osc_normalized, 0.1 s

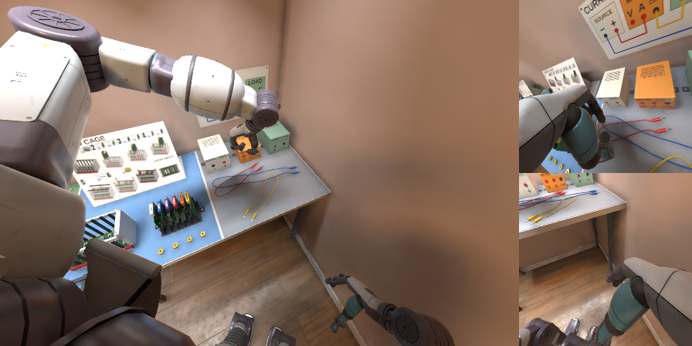R 230 -201 -22, -35 45 -82, 93 4 -37, 119, tips 21 -14 152, 30 130 154, 6 130 154. L 601 257 218, -5 -8 -100, -15 -98 9, 10, tips 24 -37 134, 26 -80 135, 8 -54 93. Base. Head 19 49. Camera 100 25 723, 62 21 -76, 32 -95 0

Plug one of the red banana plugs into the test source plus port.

[0.000, 0.000, 0.000, 0.000, 0.000, 0.000, -1.00, 0.000, 0.000, 0.000, 0.000, 0.000, 0.000, 0.000, 0.000, 0.000, 0.077, -0.007, -0.125, 0.005, -0.051, -0.069, 0.84, 0.000, 0.000, 0.000, 0.000, 0.000, 0.000, 0.000, 0.000, 0.000, 0.000, 0.000, 0.000, 0.000, 0.000]
